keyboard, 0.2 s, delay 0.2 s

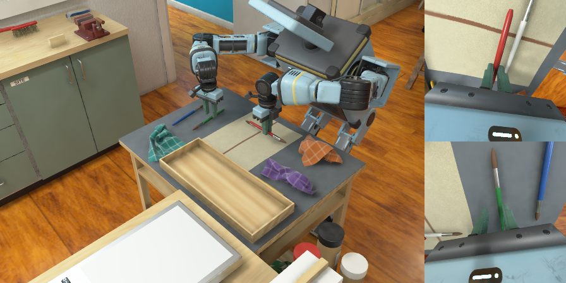R -64 997 1470, 1 100 1, -78 0 62, 30. L 157 980 1304, 1 100 0, 77 0 64, 11. Base. Camera 1890, -4 62 79, 100 6 0

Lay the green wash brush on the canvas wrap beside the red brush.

R> a1 f6 L> a7 f7 w12 x2
